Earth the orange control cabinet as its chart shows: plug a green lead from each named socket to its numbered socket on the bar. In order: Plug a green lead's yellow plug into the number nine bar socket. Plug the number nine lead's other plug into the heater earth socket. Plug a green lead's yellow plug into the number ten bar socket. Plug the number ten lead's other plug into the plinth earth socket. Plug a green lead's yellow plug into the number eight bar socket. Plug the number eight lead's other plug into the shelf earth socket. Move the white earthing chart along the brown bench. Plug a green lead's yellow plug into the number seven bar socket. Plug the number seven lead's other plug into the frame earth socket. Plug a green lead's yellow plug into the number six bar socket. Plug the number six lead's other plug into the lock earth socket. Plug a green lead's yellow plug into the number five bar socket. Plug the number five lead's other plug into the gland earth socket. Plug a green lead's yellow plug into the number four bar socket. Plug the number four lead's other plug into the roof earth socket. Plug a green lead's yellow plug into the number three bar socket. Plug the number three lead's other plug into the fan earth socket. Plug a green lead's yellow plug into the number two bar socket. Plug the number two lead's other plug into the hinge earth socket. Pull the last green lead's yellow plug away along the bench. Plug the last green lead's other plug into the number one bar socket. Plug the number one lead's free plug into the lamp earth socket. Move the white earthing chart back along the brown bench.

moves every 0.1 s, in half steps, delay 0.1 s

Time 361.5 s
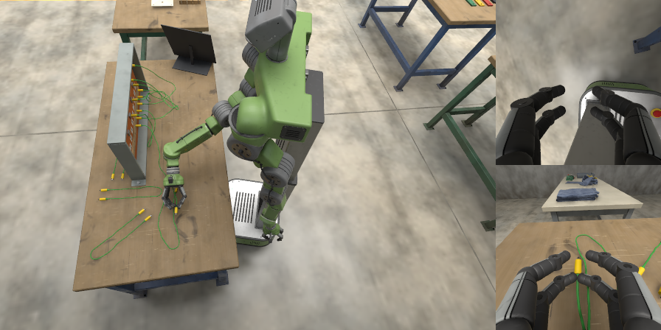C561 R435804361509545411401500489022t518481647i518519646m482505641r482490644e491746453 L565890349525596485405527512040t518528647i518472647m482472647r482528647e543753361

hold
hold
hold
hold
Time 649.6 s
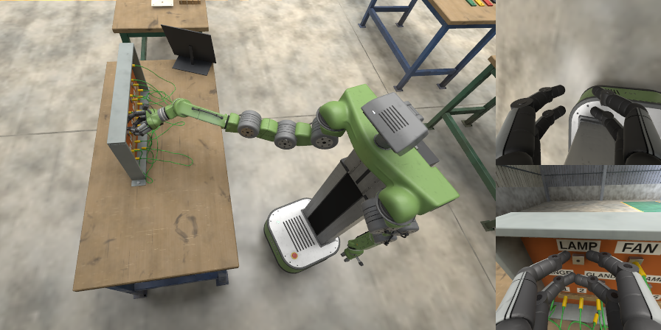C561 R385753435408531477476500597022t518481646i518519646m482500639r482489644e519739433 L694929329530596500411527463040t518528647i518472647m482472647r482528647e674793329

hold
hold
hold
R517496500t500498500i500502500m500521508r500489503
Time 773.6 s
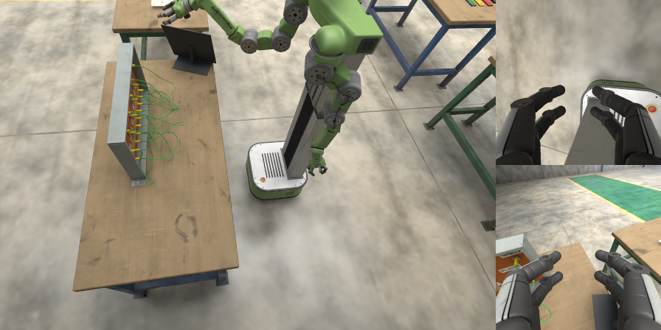C561 R404714591410541514520511598051t518467647i518534647m482533647r482467647e521735571 L642879452528596492405527487040t518528647i518472647m482472647r482528647e621742458

R472364468468490573500
R489360476470492573500
R510360487470492573500
R526358499472494575500
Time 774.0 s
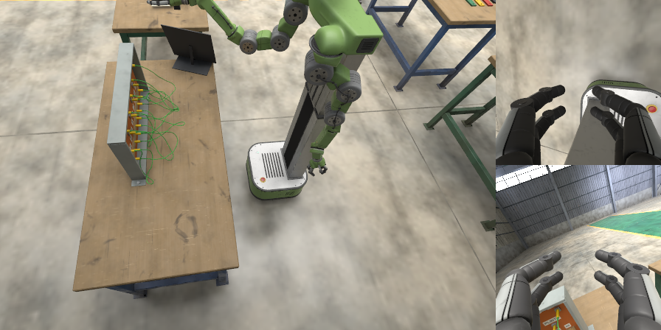C561 R398685585400493503501538593051t518467647i518534647m482533647r482467647e520736571 L642879452528596492405527487040t518528647i518472647m482472647r482528647e621742458

R544362516474500575500
R558374532475506571500
R561404544478514558500
R558432548484520546500
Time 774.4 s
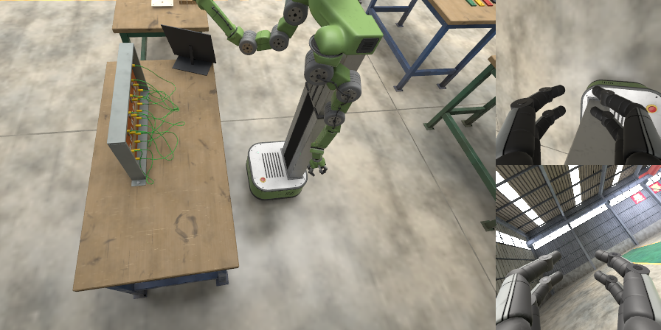C561 R408656590416447511480549584051t518467647i518534647m482533647r482467647e520736572 L642879452528596492405527487040t518528647i518472647m482472647r482528647e621742458

R554448547489524539500e564394486
R547464557495534526500
R539484559502546512500
R525492554512556498500e457540503 Le494500501
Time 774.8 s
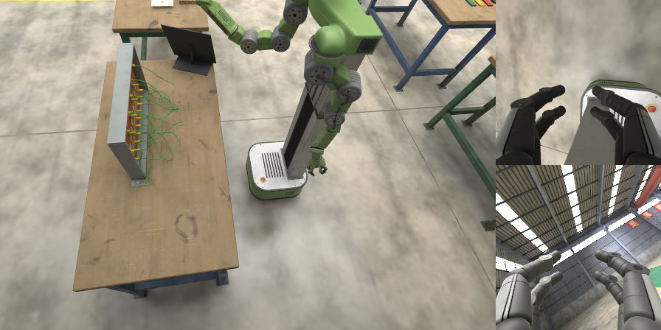C561 R415651598427435523482550585051t518467647i518534647m482533647r482467647e517742572 L642879452528596492405527487040t518528647i518472647m482472647r482528647e623743457

R512496544522556483500e495492495
R495518524526544471500
R486532512527536465500
R490532517525534465500
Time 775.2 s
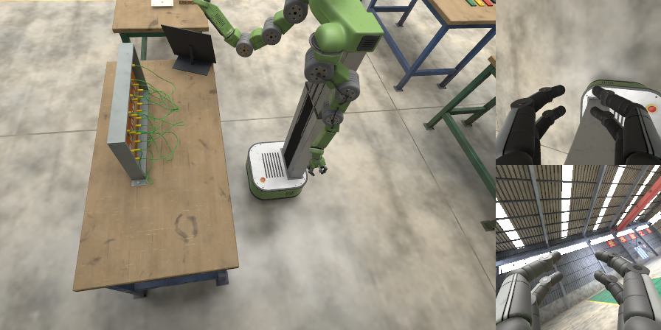C561 R415652606429440537519535592051t518467647i518534647m482533647r482467647e516741572 L641879452528596492405527487040t518528647i518472647m482472647r482528647e619743458

R492534527521534462500
R493548537515536460500 Le514498498
R494556544510536457500
R498574548502534450500
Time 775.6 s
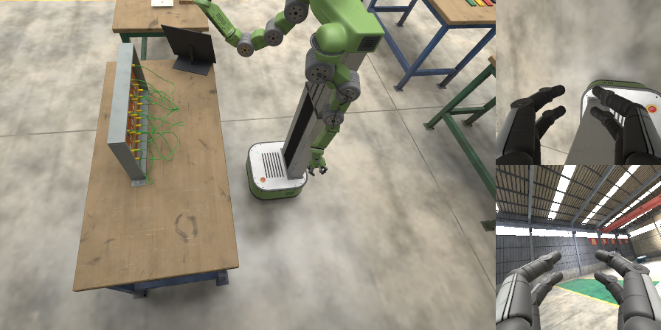C561 R413662613425455548549512586051t518467647i518534647m482533647r482467647e517741572 L642879452528596492405527487040t518528647i518472647m482472647r482528647e621742458

R502588549497530443500
R505604543492526438500
R510618532489520432500
R516628516485514427500
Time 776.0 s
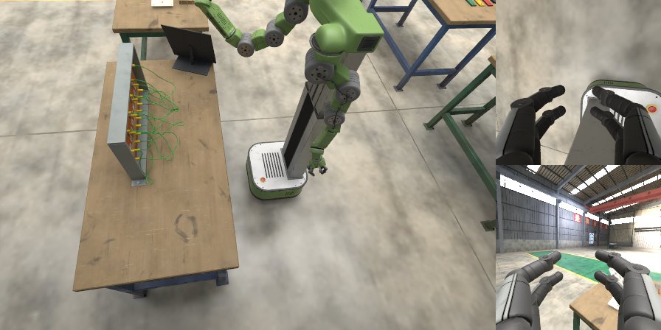C561 R413683623425489565566488574051t518467647i518534647m482533647r482467647e518741572 L642879452528596492405527487040t518528647i518472647m482472647r482528647e621742458

R522632501481506427500
R528632484477498426500
R535628466475490428500
R538618453473484432500
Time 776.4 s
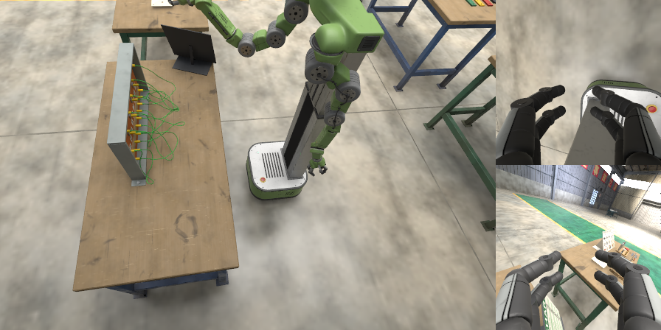C561 R418713622432536564554465576051t518467647i518534647m482533647r482467647e519740571 L642879452528596492405527487040t518528647i518472647m482472647r482528647e621742458

R542606443470478438500
R540582443472478450500
R532558452477482463500
R522534467485488476500
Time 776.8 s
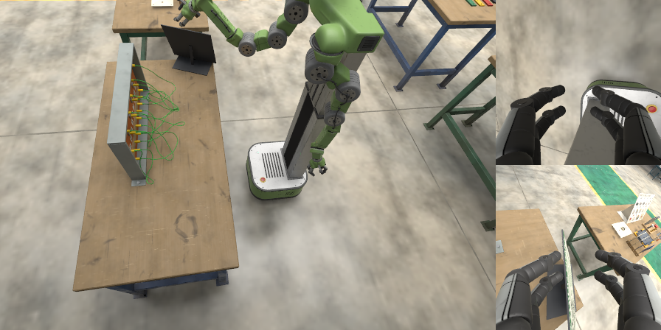C561 R427735610446571545527464589050t518467647i518534647m482533647r482467647e519739571 L642879452528596492405527487040t518528647i518472647m482472647r482528647e621742458

R510514485491496489500
R502504496
hold
R502498500
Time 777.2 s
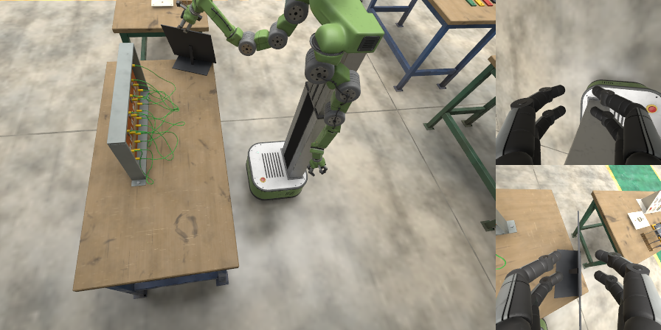C561 R429738606450577539521467592050t518467647i518534647m482533647r482467647e519738571 L642879452528596492405527487040t518528647i518472647m482472647r482528647e621742458

hold
hold
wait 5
R480488483492498515500
R452474466482496532500
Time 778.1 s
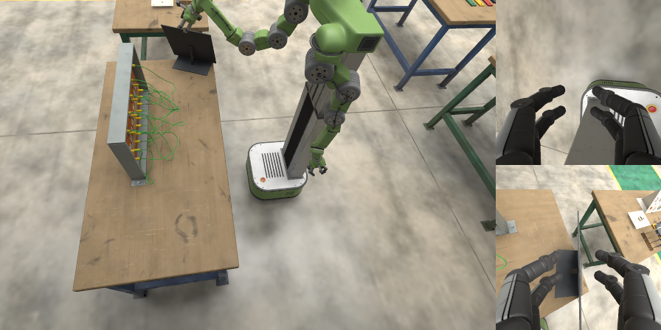C561 R427737605447576537522470593050t518467647i518534647m482533647r482467647e519738571 L642879452528596492405527487040t518528647i518472647m482472647r482528647e621742458

R428454450473492549500
R413434440466490560500
R415414439463490566500
R423398442463488568500
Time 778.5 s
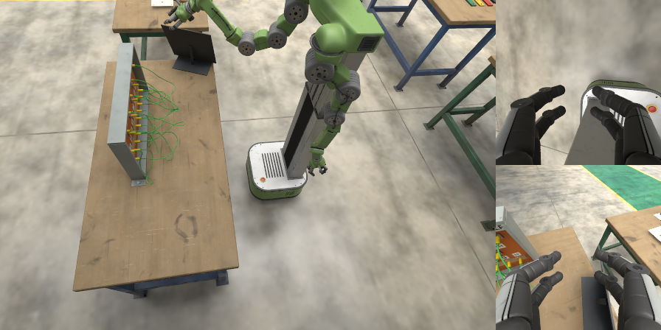C561 R409724593419556518522501597050t518467647i518534647m482533647r482467647e518738571 L642879452528596492405527487040t518528647i518472647m482472647r482528647e621742458

R438386448465488570500
R453374456465488570500
R472366464465488570500
R489360474466490572500
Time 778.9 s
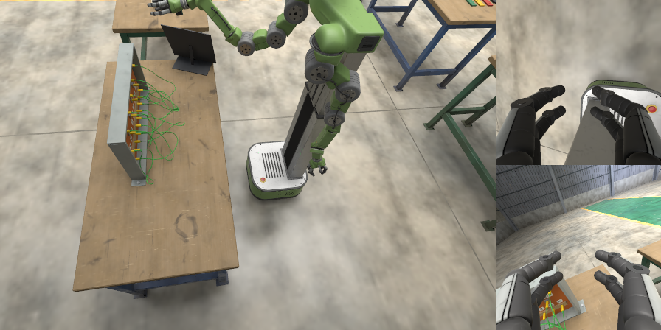C561 R397697583401513502506533594050t518467647i518534647m482533647r482467647e517738571 L642879452528596492405527487040t518528647i518472647m482472647r482528647e621742458

R508358487468492573500
R524356499470494573500
R544360518472500575500
R556374534475506571500
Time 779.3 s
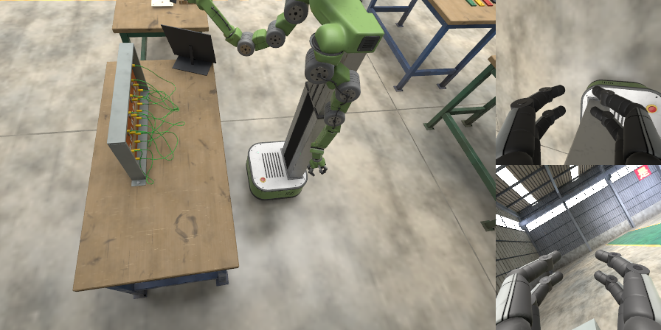C561 R401666582407463501481550585050t518467647i518534647m482533647r482467647e517739572 L642879452528596492405527487040t518528647i518472647m482472647r482528647e621742458

R552410537481512552500
R540448533490514533500
R531468528495516524500e500504498
R528472530495516520500
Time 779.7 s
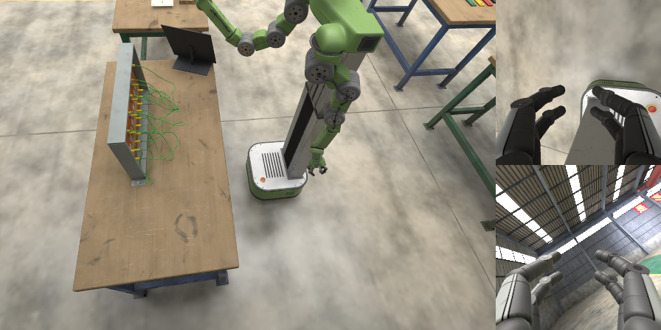C561 R411652590422439513474551582050t518467647i518534647m482533647r482467647e518740571 L642879452528596492405527487040t518528647i518472647m482472647r482528647e621742458

R526472530496516518500
R522480533503524510500
R515494536512534500500
R506504529522538489500
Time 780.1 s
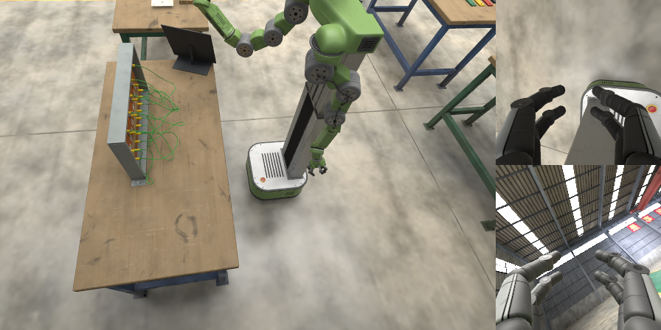C561 R415649598429434525489545589050t518467647i518534647m482533647r482467647e516741572 L642879452528596492405527487040t518528647i518472647m482472647r482528647e622742458

R498510516529536482500
R495510505522524485500
R500504502509510493500
hold
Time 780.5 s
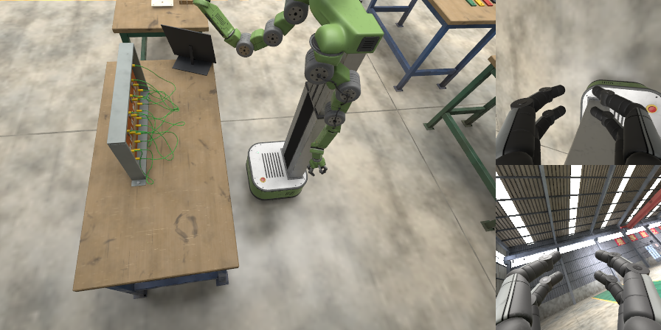C561 R414650599427437527506534594050t518467647i518534647m482533647r482467647e516741572 L642879452528596492405527487040t518528647i518472647m482472647r482528647e622742458

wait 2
R502498498
R502496496502500500500
R501494492504500501500
R501494490506498501500
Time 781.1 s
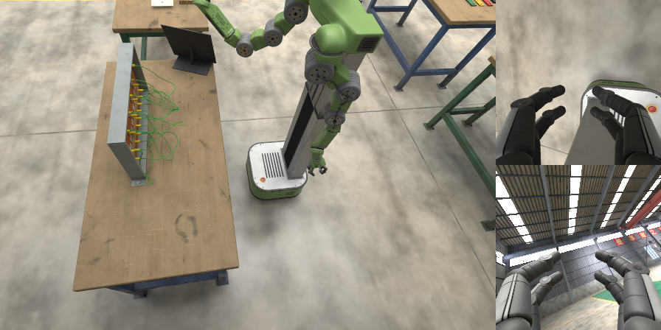C561 R414650599427437527506533594050t518467647i518534647m482533647r482467647e516741572 L642879452528596492405527487040t518528647i518472647m482472647r482528647e622742458

R502492486508498501500
R502488484510498503500
R503486480514498504500
R507484479515498506500
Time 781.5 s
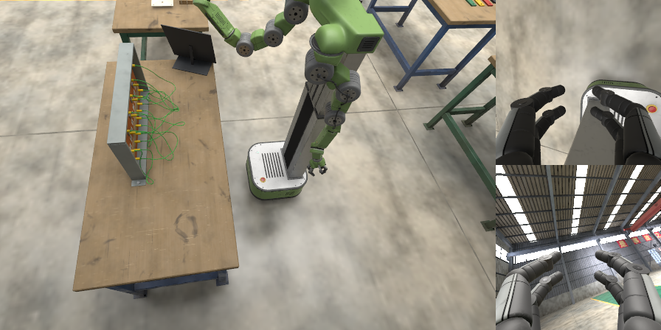C561 R413648595428434522504527596050t518467647i518534647m482533647r482467647e516740572 L642879452528596492405527487040t518528647i518472647m482472647r482528647e622742458

R509482477515498508500
R513478477517500510500
R517474478517502512500
R521472481516502514500e496496501
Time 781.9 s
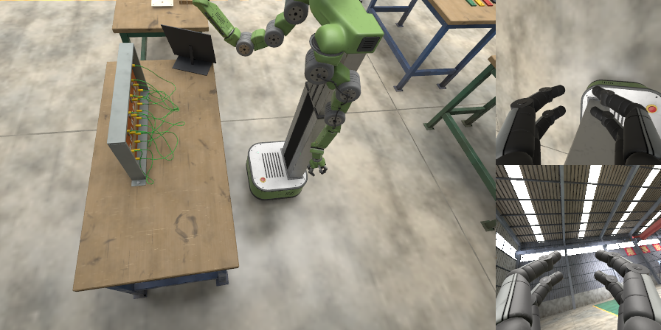C561 R415644591432428514503516599050t518467647i518534647m482533647r482467647e515739572 L642879452528596492405527487040t518528647i518472647m482472647r482528647e622742458

R526468483516504516500e498494500
R531468492514510520500e500492500
R537466497511514524500
R542466505507516523500
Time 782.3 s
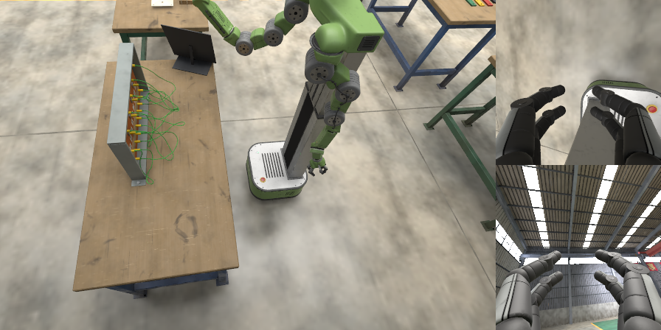C561 R421637588442419509506506600050t518467647i518534647m482533647r482467647e515738572 L642879452528596492405527487040t518528647i518472647m482472647r482528647e621742458

R544468516505520525500
R549468527501524524500
R549474539493530523500
R550480549487534523500
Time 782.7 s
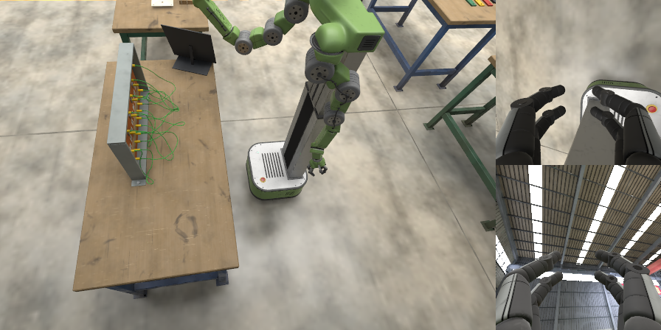C561 R431631592459410515521506598050t518467647i518534647m482533647r482467647e514737572 L642879452528596492405527487040t518528647i518472647m482472647r482528647e621742458

R549488559482536518500
R546500568474538513500
R541512576469540506500
R534522583464542499500
